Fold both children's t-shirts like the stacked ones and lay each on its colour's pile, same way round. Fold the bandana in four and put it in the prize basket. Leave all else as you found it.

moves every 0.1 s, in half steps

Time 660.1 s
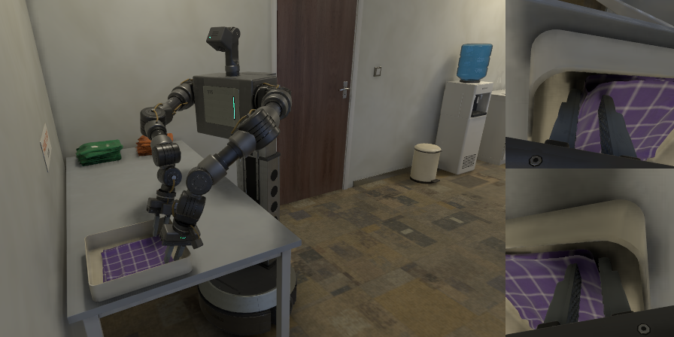C521 R412664513480592467586532539020e399577585 L431665475462592504417468454020e504565500

L498498501
hold
R501494502 L501492502
R505484503 L505482503
R508474504 L509474505
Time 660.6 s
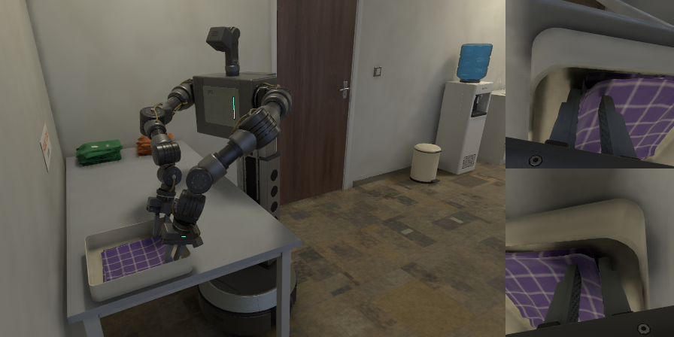C521 R412664513480592467586532539020e398576585 L431664475462592504417468454020e504564499

R509470505 L511470507
R511466507 L511466507
R511460507 L509458505
R509452505 L509454505498502501500
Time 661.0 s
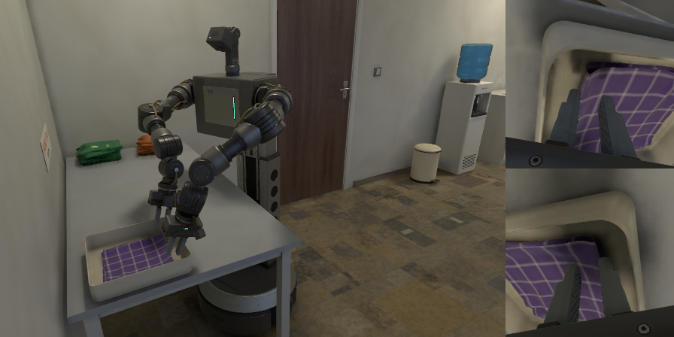C521 R414658514480592467586532539020e397572584 L434658476462592504417468454020e508559499

R509450505500500503500 L509448505
R509448505 L509448505498500501500
R512450506e499464498 L509448505
R508456504e499464498 L508456504
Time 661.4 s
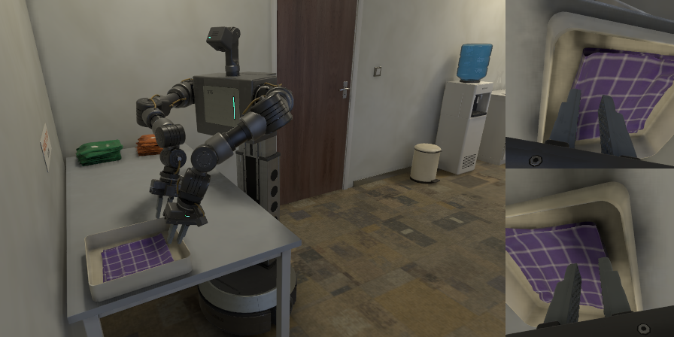C521 R416648515479592467586534539020e397566584 L435648477461592503417466455020e513552498

R505474503 L505474503501500502500
R501492502500500500500
hold
hold
